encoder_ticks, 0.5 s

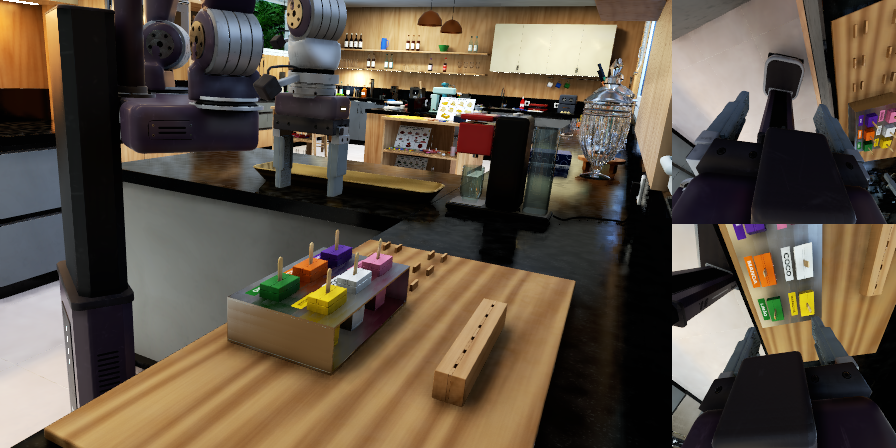R joints 86 8 25 126 0 21 -115, 79 -456 254, 0 1 -100, 49 -87 -1, 75. L joints -27 1 29 106 0 45 28, 347 38 337, 0 0 -100, 0 -100 0, 94. Torso joints 946. Base. Camera -300 -1109 404, 53 80 -27, 84 -54 6
3024,2140,2338,3478,2045,2288,738,75,1736,2054,2374,3257,2047,2556,2361,94,946,0,0,2048

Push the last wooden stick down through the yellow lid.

done
